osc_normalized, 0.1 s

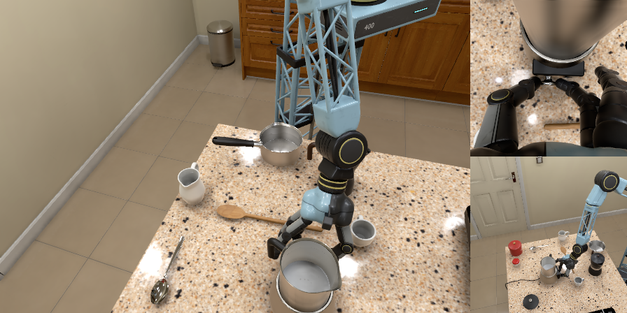R 599 -510 54, 34 -34 -88, -71 -71 0, 27, tips 0 -27 176, 30 94 176, 0 23 178, -30 94 176. Camera 864 -803 786, -64 26 -72, 44 90 -6

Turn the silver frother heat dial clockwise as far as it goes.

[-0.003, -0.002, 0.001, 0.011, -0.006, -0.002, 0.85, 0.000, 0.000, 0.000, 0.000, 0.000, 0.000, 0.000, 0.000, 0.000, 0.000, 0.000, 0.000]
